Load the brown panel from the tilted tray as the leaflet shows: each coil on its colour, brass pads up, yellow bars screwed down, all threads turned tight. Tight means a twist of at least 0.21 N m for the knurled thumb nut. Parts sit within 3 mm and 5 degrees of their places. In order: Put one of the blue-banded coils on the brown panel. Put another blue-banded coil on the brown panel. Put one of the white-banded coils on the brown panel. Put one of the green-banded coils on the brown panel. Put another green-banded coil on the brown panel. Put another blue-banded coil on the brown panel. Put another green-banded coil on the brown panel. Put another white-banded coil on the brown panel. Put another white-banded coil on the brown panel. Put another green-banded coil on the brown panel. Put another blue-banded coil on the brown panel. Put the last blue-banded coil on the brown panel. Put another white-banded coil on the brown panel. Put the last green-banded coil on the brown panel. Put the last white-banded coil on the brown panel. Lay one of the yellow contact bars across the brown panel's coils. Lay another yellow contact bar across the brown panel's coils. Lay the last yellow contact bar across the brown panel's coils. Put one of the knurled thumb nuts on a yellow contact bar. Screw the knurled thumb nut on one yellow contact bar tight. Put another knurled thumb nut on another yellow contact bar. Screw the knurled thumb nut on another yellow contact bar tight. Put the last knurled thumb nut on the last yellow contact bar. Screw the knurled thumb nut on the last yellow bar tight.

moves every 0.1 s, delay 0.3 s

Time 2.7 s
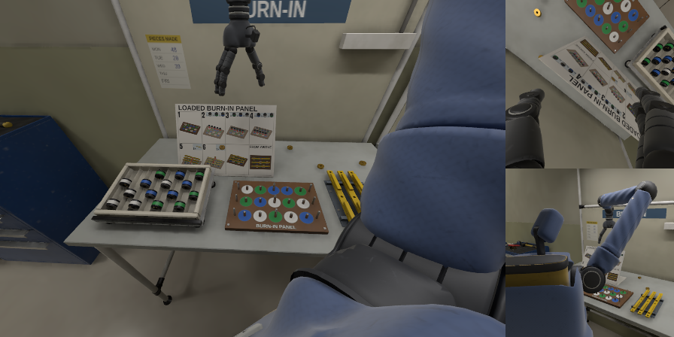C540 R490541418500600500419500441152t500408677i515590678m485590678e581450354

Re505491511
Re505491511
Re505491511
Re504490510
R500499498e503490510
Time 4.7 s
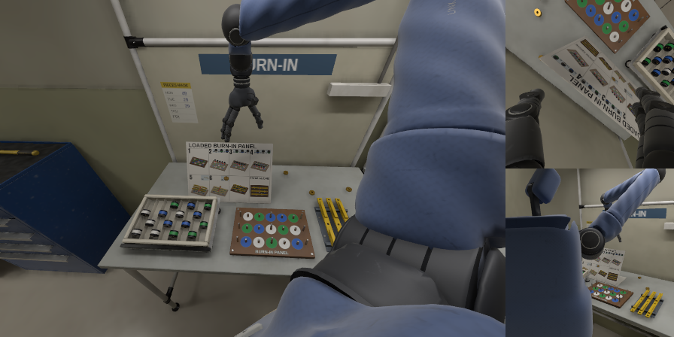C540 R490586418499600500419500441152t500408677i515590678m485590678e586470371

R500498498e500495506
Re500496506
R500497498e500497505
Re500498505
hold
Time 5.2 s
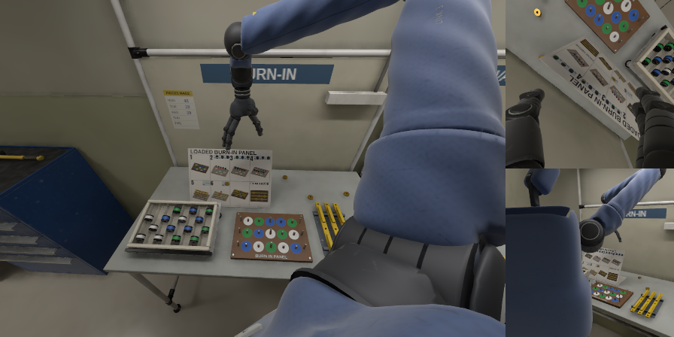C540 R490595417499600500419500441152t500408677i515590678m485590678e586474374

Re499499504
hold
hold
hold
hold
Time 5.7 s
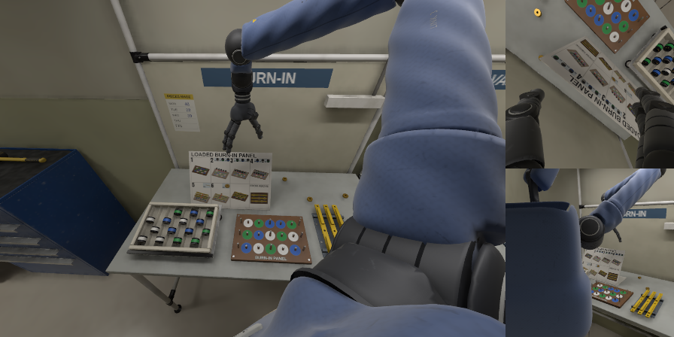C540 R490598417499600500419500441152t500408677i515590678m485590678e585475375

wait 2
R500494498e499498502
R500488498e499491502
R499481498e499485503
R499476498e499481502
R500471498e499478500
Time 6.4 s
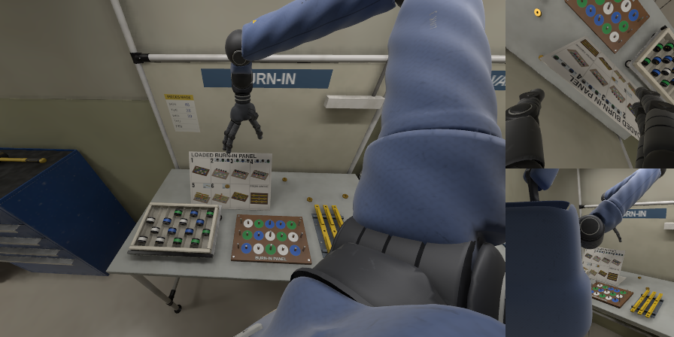C540 R490598417499600500419499441152t500408677i515590678m485590678e586474375

R500472498e500479500
R500474498e499481501
R500478499e499483502
R499479499e499483503
R499479498e499482503
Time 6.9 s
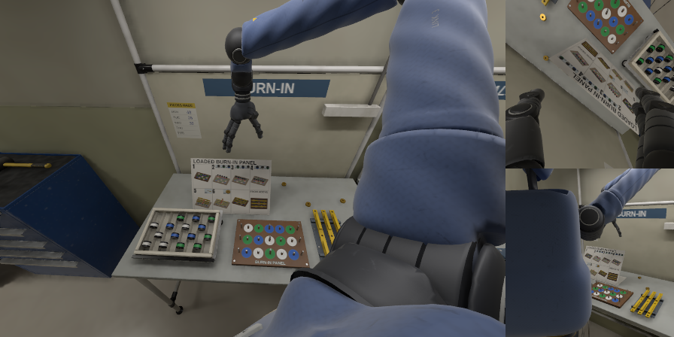C540 R490597417499600500419499441152t500408677i515590678m485590678e586473374

R500477498e499481502
R500478498e499482502
R500478498e499482502
R500477498e499482502
R500477498e500482502
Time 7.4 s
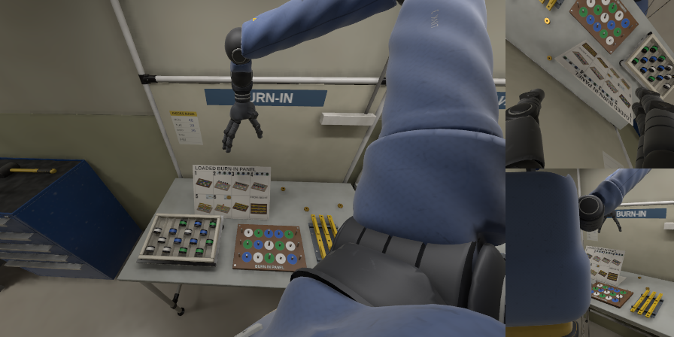C540 R490597417499600500419499441152t500408677i515590678m485590678e586473374

R499480498e499483503
R499487498e499487505
R500494498e499495504
R500498498e500501502
Re500504501
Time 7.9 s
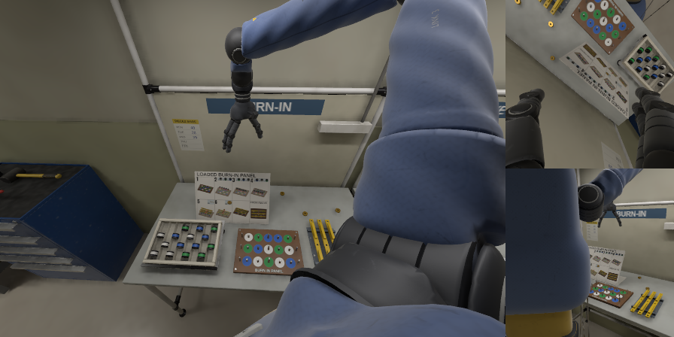C540 R490597417499600500419499441152t500408677i515590678m485590678e585474375

hold
hold
R495497493503502501500t500504500i500496500m500496500
R489498488506504502500t500512500i500488500m500488500
R484499483509506503500
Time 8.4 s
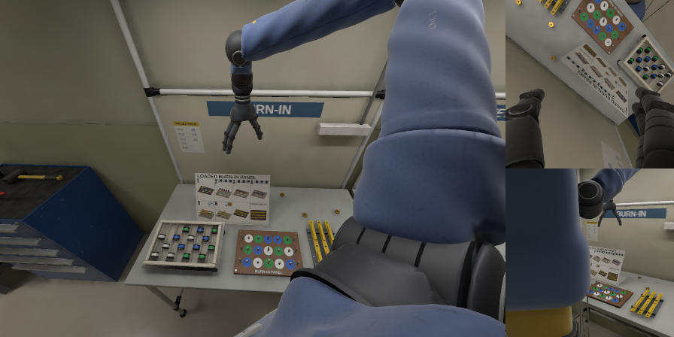C540 R490598417499600500419499441152t500408677i515590678m485590678e585475375

R480499480512508504500t500510499i500490499m500490499
R476499478513510505500t500507499i500490499m500490499
R474499476514510505500t500507500i500489500m500489500e487495502
R474499475514510505500t500506500i500488500m500488500e480493502
R475500476514510505500t500507500i500488500m500488500e478498507
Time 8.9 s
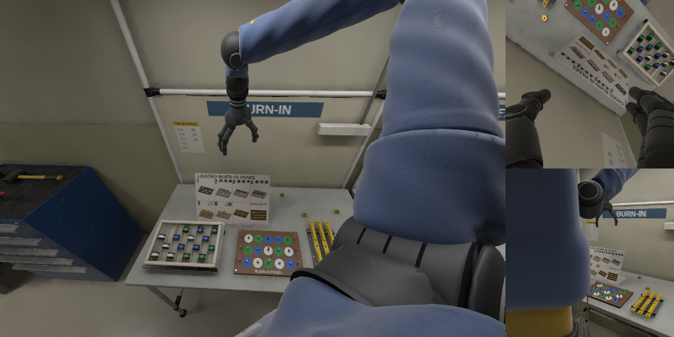C540 R482598411495599516413504450131t500422677i515576678m485576678e584473374

R480500481511508505500t500507500i500488500m500488500e482507511
R486500487508505504500t500508500i500488500m500488500e486506508
R494499493t500508500i500488500m500488500e493503503
R499498496t500509500i500488500m500488500e500503502
R500498497500500500500t500509500i500488500m500488500e503504503
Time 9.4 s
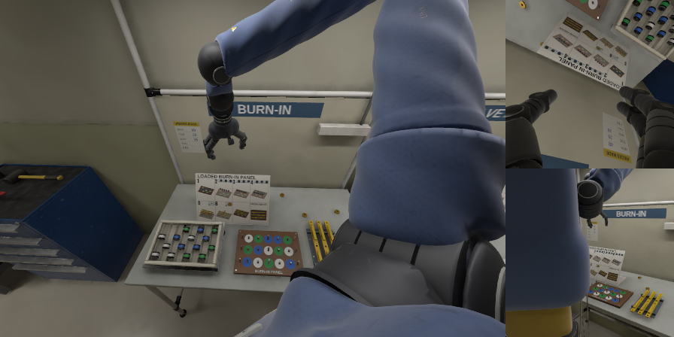C540 R470599401491592539406505468102t500433677i515558678m485558678e572471377

Rt500510500i500488500m500488500
Rt500509500i500488500m500488500
Rt500511500i500488500m500488500
Rt500512500i500488500m500488500
R500498497t500512500i500494500m500494500
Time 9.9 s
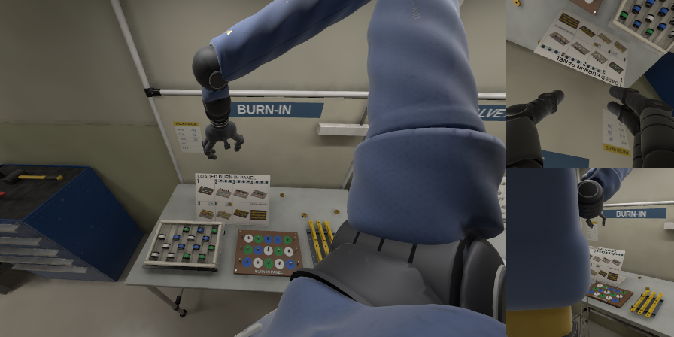C540 R469599400491591541405505469071t500447677i515540678m485540678e570471376

R500497497t500512500i500495500m500495500
Rt500512500i500496500m500496500
Ri500499500m500499500
Rt500502499i500496499m500496499
Rt500502500i500499500m500499500
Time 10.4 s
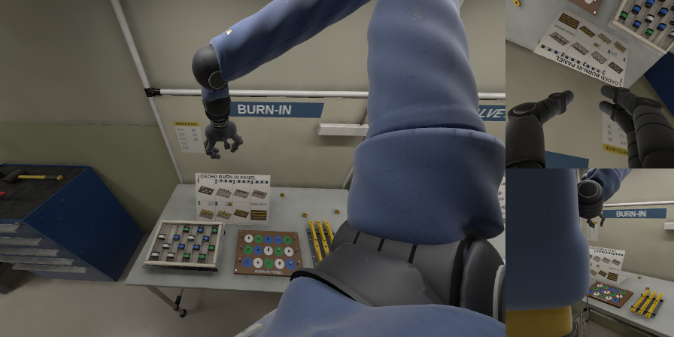C540 R469599400491591541405505469040t500464677i515527678m485527678e570471376

Rt500502500i500499500m500499500 B500502499
Rt500506499i500497499m500497499 B498510496
R499498497t500501500i500500501m500500501 B496522492
Rt500501500i500499500m500499500 B494534488
Rt500504499i500497499m500497499 B493545483
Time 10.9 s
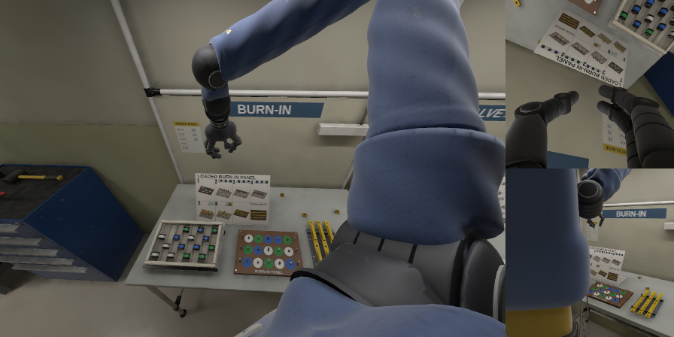C540 R469599400491591541405505469031t500471676i515524678m485524678e569470375

Rt500501500i500501500m500501500 B491554480
B490560478
Rt500499501 B490563477
B490562477
B490559478
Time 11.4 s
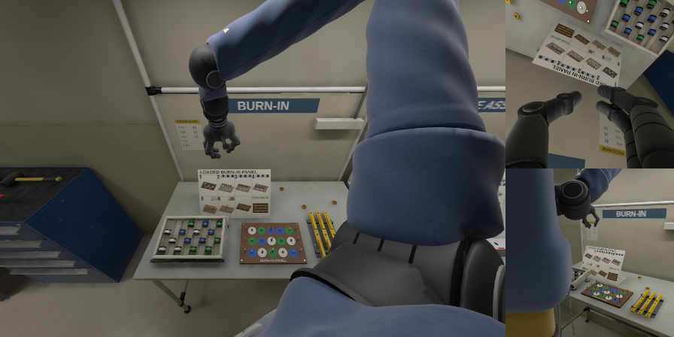C540 R468598399491591541405505469025t500475676i515523677m485523677e568470373

B492552481
B493543484
B494532488
B497519493
hold
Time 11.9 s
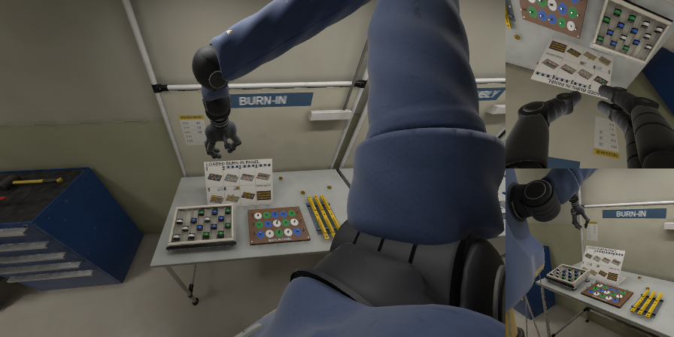C539 R469598400491591541405505469028t500474677i515524678m485524678e571471376

hold
hold
hold
hold
hold
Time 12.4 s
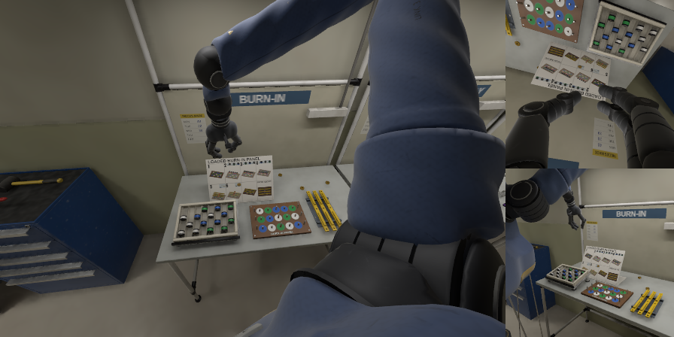C540 R470599401491591541405505469028t500474677i515524678m485524678e571471377

hold
hold
hold
R496507495501501500500e496513511
R489516490502501501500e486521518
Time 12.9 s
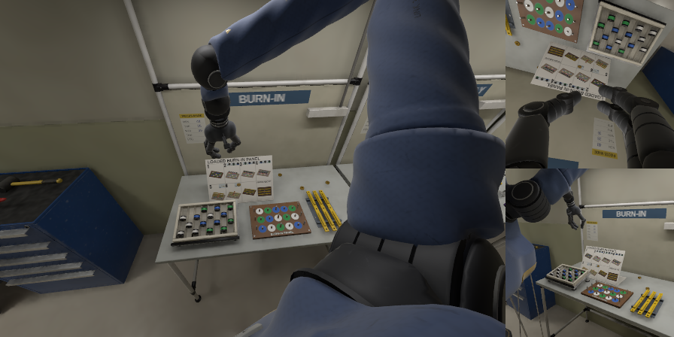C540 R469598400491591541405505469028t500474677i515524678m485524678e571471377

R483525485503502501500e471519519
R479531482504503501500e458513516
R477535480505503502500
R478536480505503502500e449519515
R482531482504502502500e462533521
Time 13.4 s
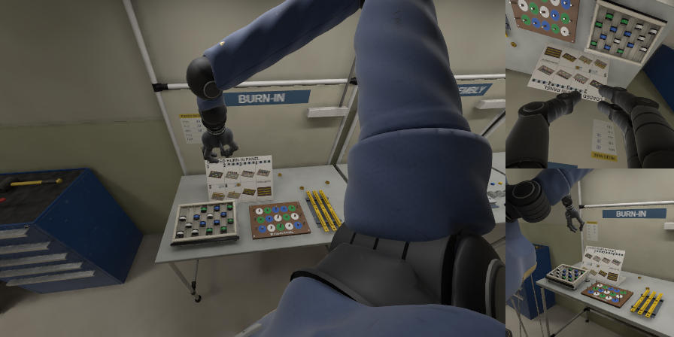C540 R464607396491589544404505471028t500474677i515524678m485524678e556477383

R486525486503501502500e477546526
R490521489502501501500e485553527
R490521489502502501500e485558526
R489520489502502501500e485558522
R492512492502501501500e492539514
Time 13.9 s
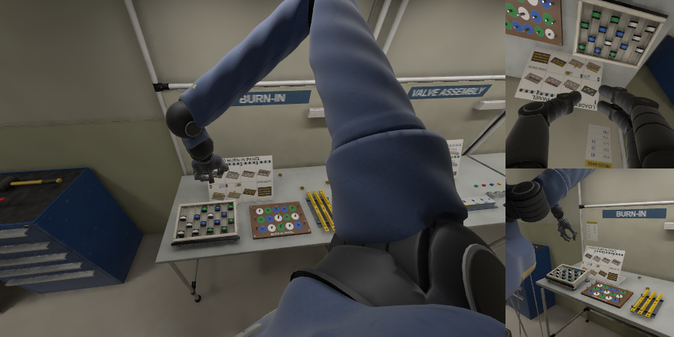C540 R455624388491586550403504476028t500474677i515524678m485524678e537494393

R496503495e499517506
hold
hold
hold
hold
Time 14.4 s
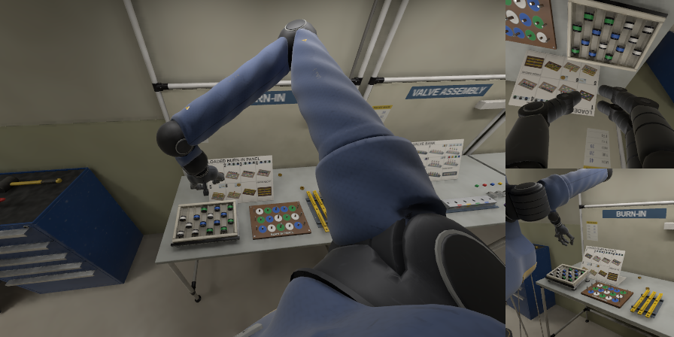C540 R451631385491585552402503478028t500474677i515524678m485524678e531509398

hold
hold
R500498498
R501497499
R502497500501500500500
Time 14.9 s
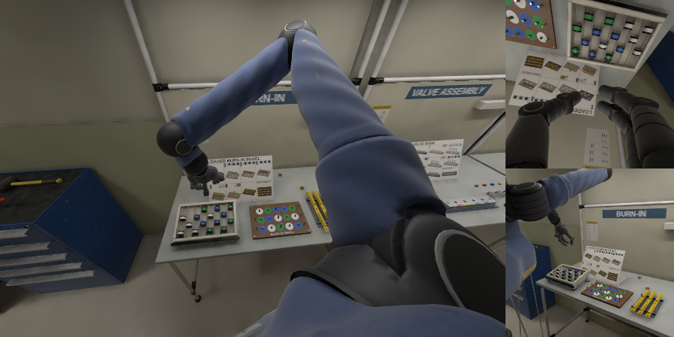C540 R451631385491585552403503478028t500474677i515524678m485524678e531509399

R503496501
R503495502501500499500
R503495503
R504494504501501499500e508496499
R505493505502501500500e508494498
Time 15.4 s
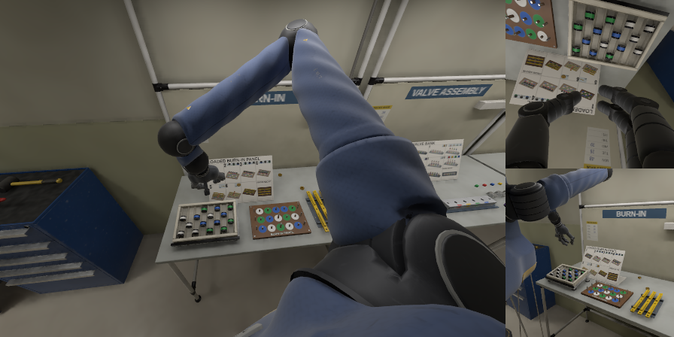C540 R452630386491584553403503478028t500474677i515524678m485524678e532508399

R506492505502501500500e511494499
R507492506502501499500e512495500
R508491507e512495498
R508490508502501499500e513493498
R509490509502501499500e512493497
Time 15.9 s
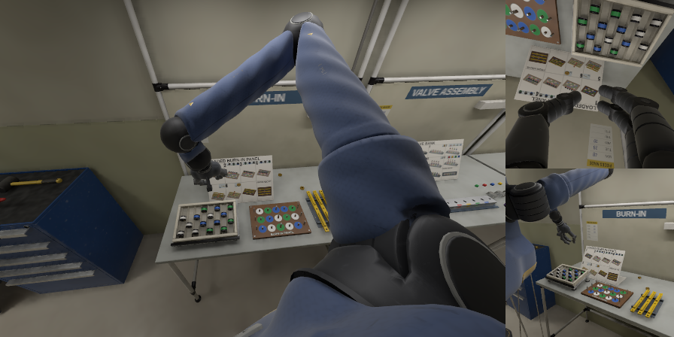C540 R455627390492583555402505479028t500474677i515524678m485524678e535504397

R510489509502501499500e514493497
R511488509502501499500e516493497
R512487510503501498500e515492497
R513486511503502498500e515490496
R514486511e516490494
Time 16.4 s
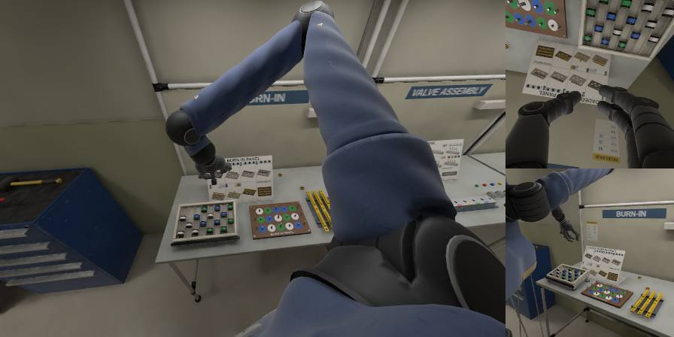C540 R460622395495581558402507481028t500474677i515524678m485524678e541499395

R514485511503502499500e517489495
R515485511503502499500e517491495
R516485511503502498500e518491495
R517484512503502498500e519490494
R517483512503502499500e521489493
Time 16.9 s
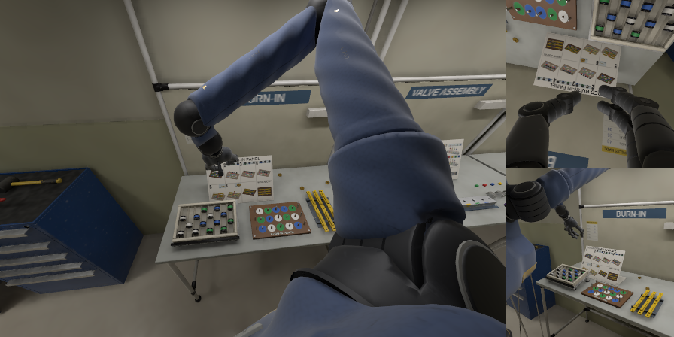C540 R467616402498579562402510484028t500474677i515524678m485524678e548492392

R518482511503502499500e522489492
R519482511502502498500e522490492
R520482511502503498500e522490491
R521482511503503499500e522490490
R522482510503503499500e523491490
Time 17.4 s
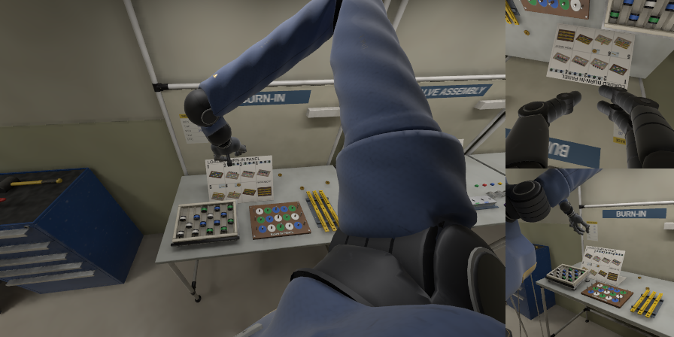C540 R477607410502576565402513488028t500474677i515524678m485524678e558484387

R522481510502503499500e524491490
R523482510502503499500e524491489
R524482509502503499500e525493488
R524482508502503499500e525493487
R524481508502503499500e525494488
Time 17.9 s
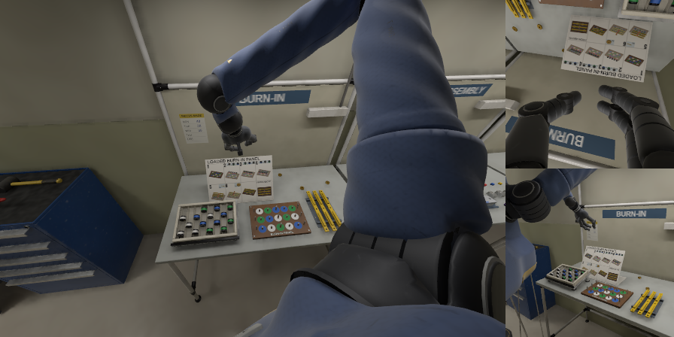C540 R489599417506573568401515493028t500474677i515524678m485524678e570478381

R525482507502503499500e526495488
R525483506502503499500e526496487
R526484505502503499500e527497487
R526484504501503499500e527497487
R526484504501503500500e527498485
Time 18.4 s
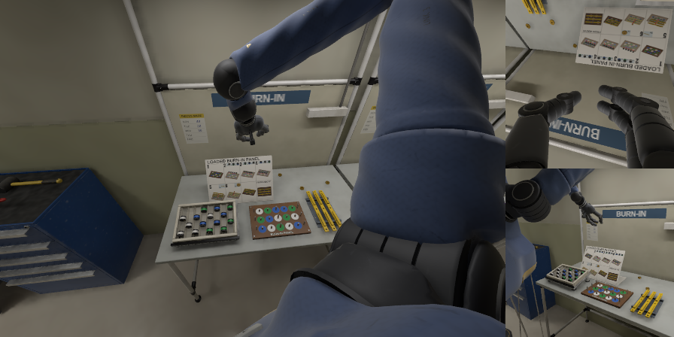C540 R502590422511571570401516499028t500474677i515524678m485524678e583473373

R526485503501504500500e528500486
R527486502501504500500e528502486
R526487502501503500500e528502486
R526488501501503500500e528503486
R525489500500503500500e528504486
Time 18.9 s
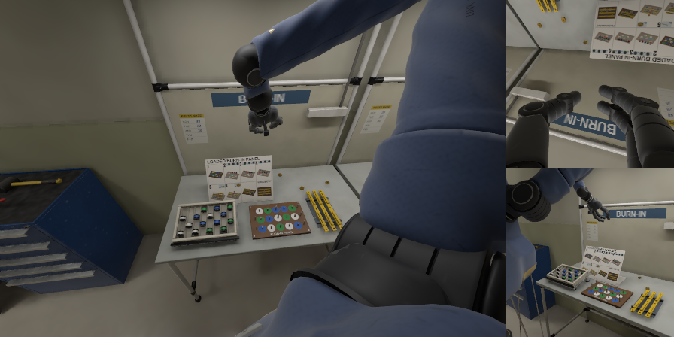C540 R517582425515570570401516505028t500474677i515524678m485524678e598470365

R524490499500503500500e528505486
R524491498500503501500e529507485
R524492497e529509485
R523493497499502501500e529510486
R522495497499502501500e527511487
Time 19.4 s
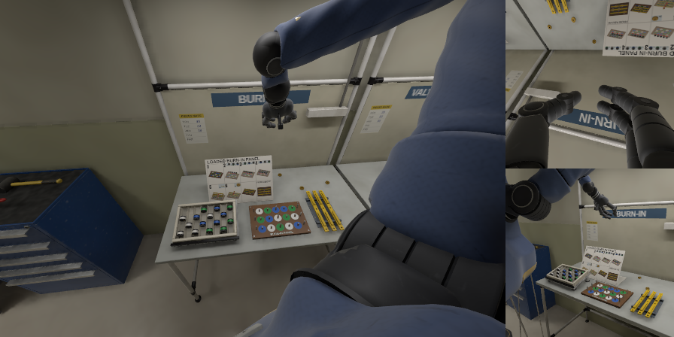C540 R531577427517570569402515509028t500474677i515524678m485524678e612471356

R521496496499502501500e527513487
R520497495499502501500e527515487
R518497495499502502500e526515487
R517498495499501502500e526516487
R516499495499501502500e525517488
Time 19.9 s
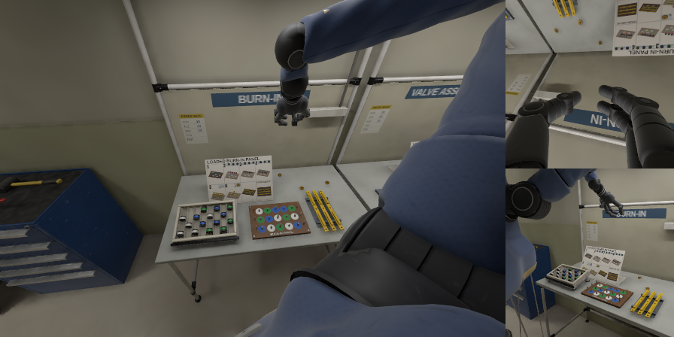C540 R543575426517572568402513512028t500474677i515524678m485524678e625475348

R515501495499501502500e525519490
R514502494499501502500e524521491
R513502494498501502500e523521491
R511503494498500502500e523522490
R509503494498500502500e523522491
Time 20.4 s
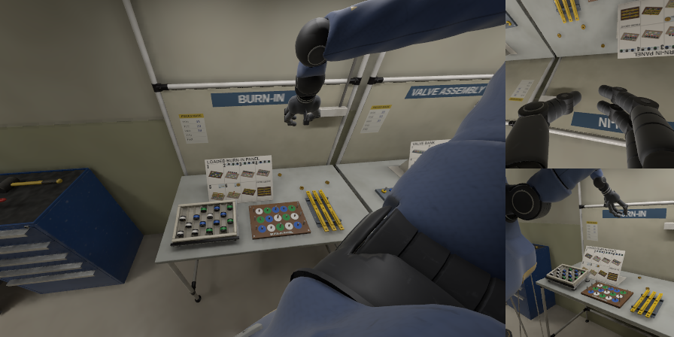C540 R552576424515574566401509513028t500474677i515524678m485524678e637482341

R508504493498499502500e521524492
R506505494499499503500e520524492
R505505494499499503500e519525493
R504505494498499503500e518526494
R502506494498498502500e516525495
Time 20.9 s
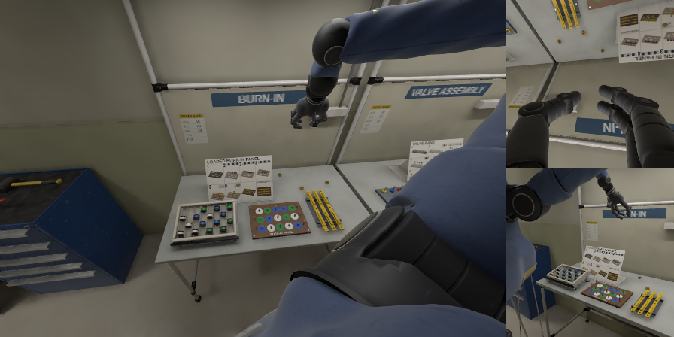C540 R557579422511577563401505512028t500474677i515524678m485524678e647491336

R500506494498498502500e515525496
R499506494498498503500e515525495
R498506494498498503500e514525496
R497505494499498503500e512524497
R496505494499497502500e511523497
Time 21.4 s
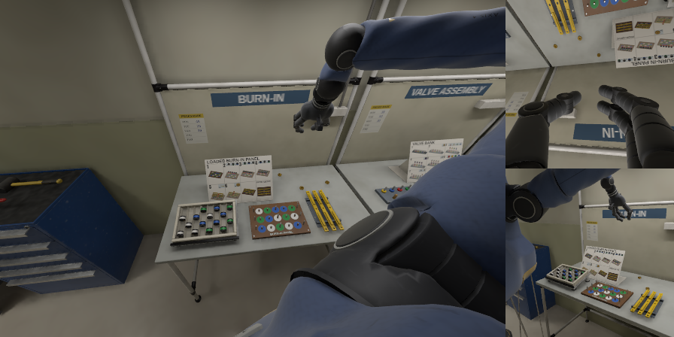C540 R558583420505579561400500509028t500474677i515524678m485524678e654502334

R494505495499497502500e510522498
R493505495498497502500e509521499
R493505495498497503500e507520498
R492505495499497503500e508518496
R491504495499496502500e507518498
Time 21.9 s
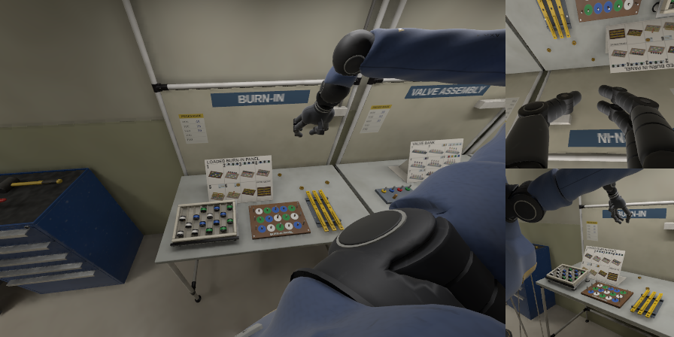C540 R556587418498581559400495503028t500474677i515524678m485524678e659513334

R490503495499496502500e506516498
R490503496499496502500e505515498
R489504495499497502500e504513499
R489503496499497502500e504512499
R488502496499496502500e504511498
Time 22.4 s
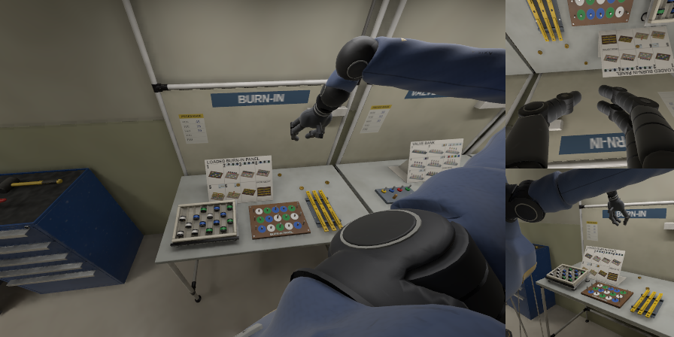C540 R552590416490582557401490497028t500474677i515524678m485524678e661523336

R488501496500496502500e503510498
R488501495500496502500e503508497
R488501495500496501500e503509499
R488501496500496501500e502507499
R488500496500496501500e502505498
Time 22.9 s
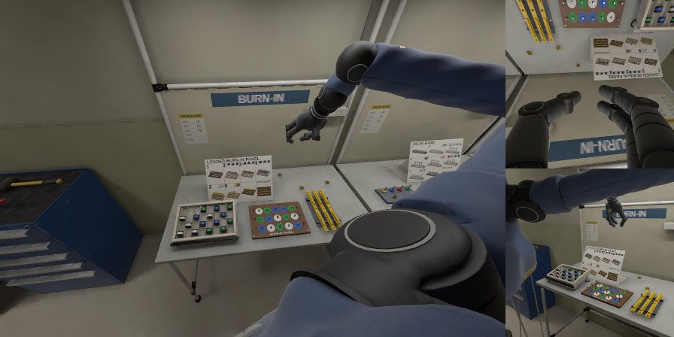C540 R546592415483582555401487490028t500474677i515524678m485524678e661531338

R488500496499496502500e502505497
R488499496500496502500e502506497
R489499496500497501500e503504498
R489500495500497501500e502503498
R489499495500496501500e502503497
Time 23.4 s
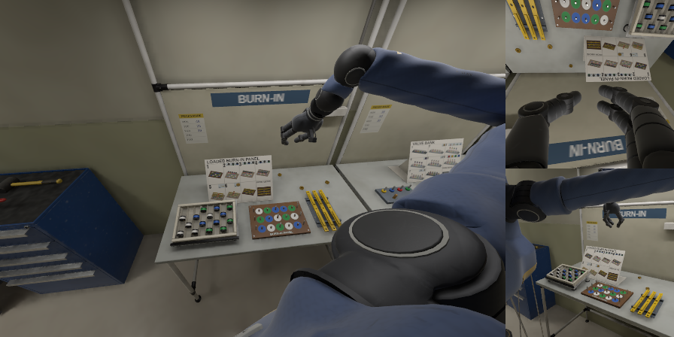C540 R540593414477582553403484483028t500474677i515524678m485524678e661537341

R489499496500496501500e502502497
R490498496500497501500e501502498
R491499496500497501500e502503497
R491498496500497501500e501501497
R491498497e502499498
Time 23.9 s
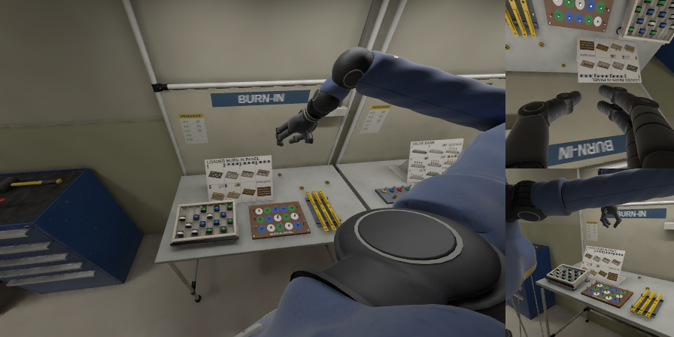C540 R534594412473581551404482477028t500474677i515524678m485524678e659542344

R491499496500498500500e502501499
R492497497501497500500e504501496
R493497497501497500500
R494498496500498501500
R494498496500498501500
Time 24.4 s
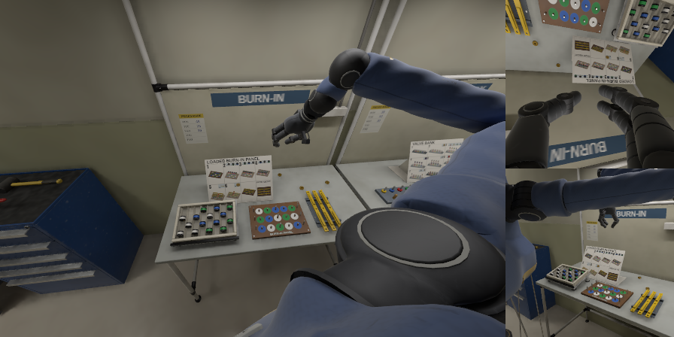C540 R530594411469581550406481472028t500474677i515524678m485524678e658544346

R494498497
R495498497500499500500
R495498498500499500500
R496498498
R497498497500499500500e504500495
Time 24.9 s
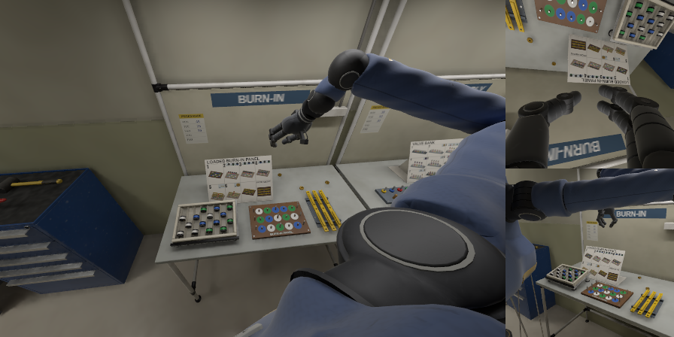C540 R527593411467581549407481469028t500474677i515524678m485524678e657545347

R498498497e506499493
Re504498494
R499498498
hold
hold
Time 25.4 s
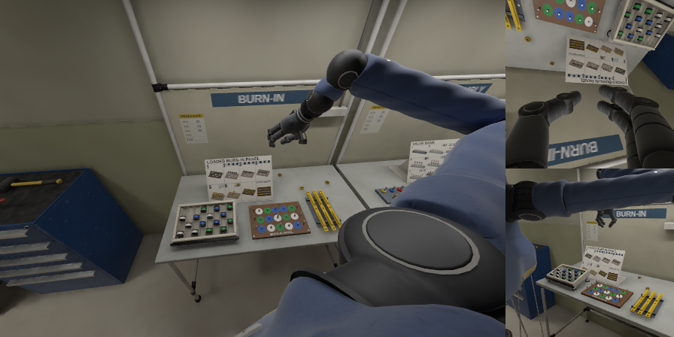C540 R526593410466581549407481467028t500474677i515524678m485524678e657546348

hold
R499498497
hold
R498499498
R497500498
R495501497500500501500
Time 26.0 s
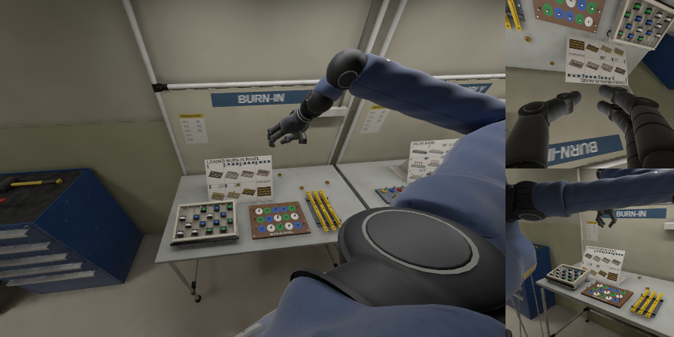C540 R526593410466581549407481467028t500474677i515524678m485524678e656546348

R493501497499500501500
R492502497499500501500
R489504497499500501500
R487505496498500502500
R486505495498500502500
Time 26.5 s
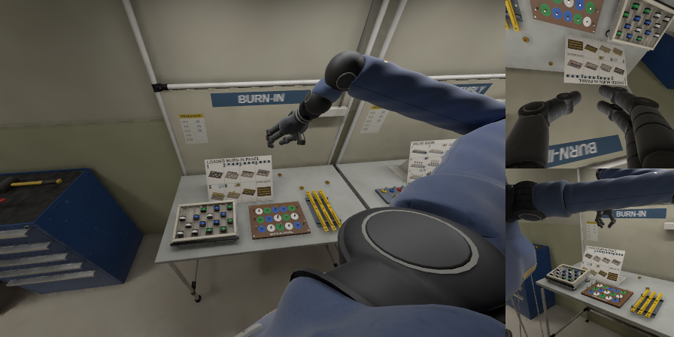C540 R524594410465581548408480468028t500474677i515524678m485524678e655547350

R485506495498500502500
R483507494497499502500
R480507494497499502500
R479508494497500502500
R477509493496500502500
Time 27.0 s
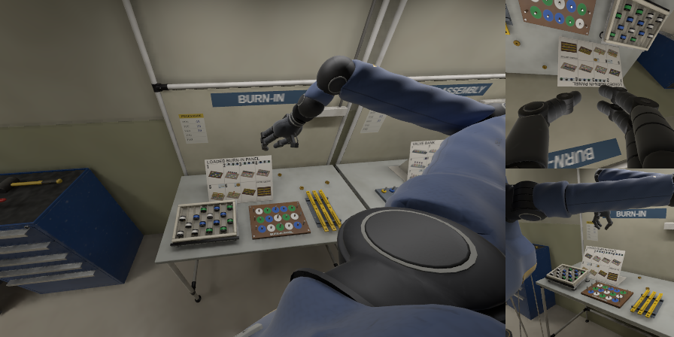C540 R517598409463581545408475468028t500474677i515524678m485524678e651550356

R476509492496500502500
R475509491496500502500
R473510490496500502500
R472510489496500502500
R471510488496499502500e488494513
